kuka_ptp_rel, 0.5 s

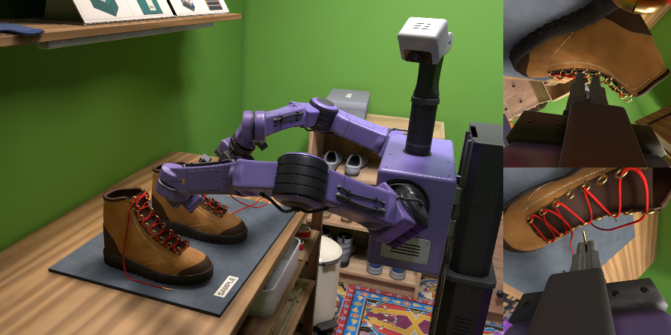R joints 108 5 89 81 -68 -113 37, 565 48 161, 52 -13 -84, 81 -22 54, 3. L joints 133 46 35 89 16 -56 66, 592 169 145, 21 -81 -55, 79 -19 58, 12. Torso joints 602. Base. Camera 58 1267 671, 30 -89 -34, -94 -33 4

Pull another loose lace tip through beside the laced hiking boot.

R: PTP_REL {A1 -1.97, A2 -5.39, A3 -1.74, A4 -6.86, A5 -2.36, A6 0.61, A7 -1.88}
R: GRIP(0.1)
L: PTP_REL {A1 -0.09, A2 0.08, A3 0.00, A4 -0.03, A5 0.02, A6 -0.04, A7 -0.09}
